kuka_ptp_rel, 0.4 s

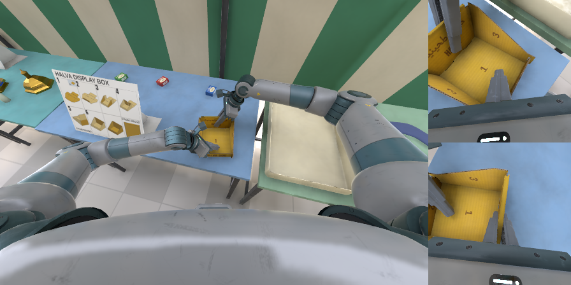R joints 68 30 -86 97 -99 63 -25, 595 -19 41, 1 42 -91, 100 -2 0, 9. L joints 43 35 -77 128 -144 63 35, 461 -14 21, 28 -56 -78, -80 -58 13, 0. Torso joints 736. Base. Head -1 59. Camera 122 -1 645, 51 0 -86, -1 -100 0

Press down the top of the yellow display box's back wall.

R: PTP_REL {A1 -0.16, A2 0.18, A3 -0.07, A4 0.40, A5 -0.45, A6 -0.19, A7 0.17}
R: GRIP(6.8)
L: PTP_REL {A1 9.06, A2 0.26, A3 3.55, A4 2.61, A5 10.82, A6 5.72, A7 0.61}
L: GRIP(0.3)
